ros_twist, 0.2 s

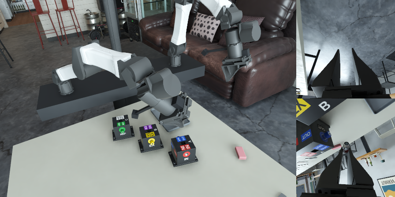R 559 49 93, 19 68 -71, -71 59 37, 11. L 401 376 103, 30 9 -95, -50 86 -8, 24. Camera 982 -200 522, -79 27 -55, 37 92 -8

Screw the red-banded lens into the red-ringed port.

right_twist: {linear: {x: 0.141, y: -0.025, z: 0.058}, angular: {x: 0.68, y: 0.51, z: -1.07}}
right_gripper: {position: 0.001}
left_twist: {linear: {x: 0.000, y: 0.000, z: 0.000}, angular: {x: 0.00, y: 0.00, z: 0.00}}
left_gripper: {position: 0.024}
